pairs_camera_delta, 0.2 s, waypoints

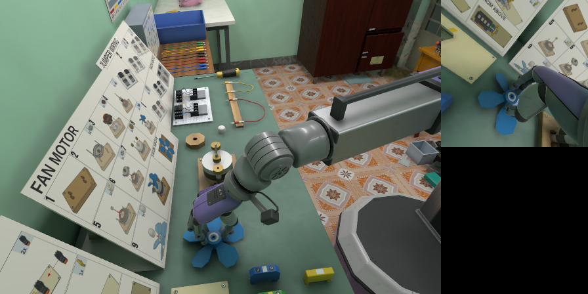R -13 189 568, 7 76 65, -99 11 -3, 28, tips 15 27 121, 24 70 123, 6 69 122, -8 30 72, -17 30 63. Base. Camera 538, -7 -76 -65

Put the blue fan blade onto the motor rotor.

position x=+0 y=+1 z=+0 grip=-15 thumb thumb_x=+1 thumb_y=+5 thumb_z=-1 index index_x=+0 index_y=-2 index_z=-1 middle middle_x=+0 middle_y=-2 middle_z=-1 ring ring_x=+0 ring_y=-1 ring_z=-4 little little_x=+0 little_y=+0 little_z=-2 | base forward=+0 left=+0 turn_left=+0.0
